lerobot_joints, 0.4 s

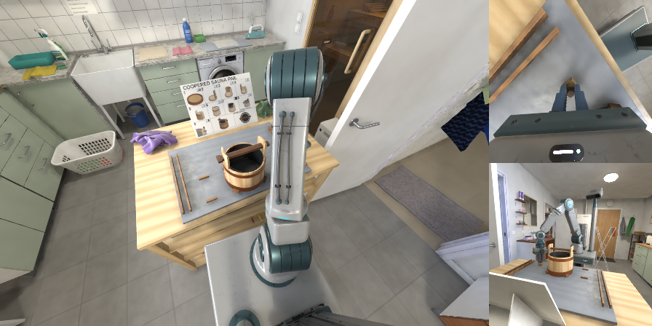R joints 13 29 -20 119 17 34 -106, 436 -215 913, 0 -1 -100, -87 49 0, 14. Torso joints 542. Base. Head -18 51. Camera -4 126 1548, 60 -20 -78, -31 -95 0
{"j1.pos": 12.7, "j2.pos": 29.4, "j3.pos": -20.3, "j4.pos": 119.4, "j5.pos": 17.0, "j6.pos": 33.8, "j7.pos": -105.5, "grip.pos": 13, "t1.pos": 542.4, "forward.pos": 0.0, "left.pos": 0.0, "turn_left.pos": 0.0, "pan.pos": -18.1, "tilt.pos": 50.9}

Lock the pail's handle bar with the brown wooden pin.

{"j1.pos": 11.3, "j2.pos": 25.6, "j3.pos": -21.9, "j4.pos": 118.7, "j5.pos": 14.4, "j6.pos": 38.1, "j7.pos": -103.3, "grip.pos": 0, "t1.pos": 542.4, "forward.pos": 0.0, "left.pos": 0.0, "turn_left.pos": 0.0, "pan.pos": -18.2, "tilt.pos": 50.9}
